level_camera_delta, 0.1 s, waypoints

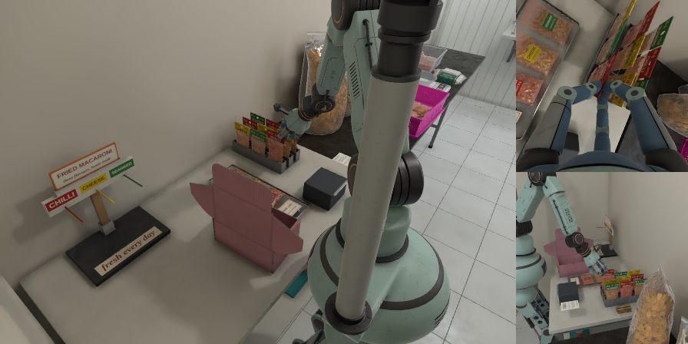R 97 671 1056, -44 81 38, 63 -2 77, 0, tips 0 -9 147, 6 5 146, -6 5 146. Base. Camera 837, 1 62 78, 100 -1 0

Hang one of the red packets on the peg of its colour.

R500475500500500499501t500510495i491493494m509493494 B500500500
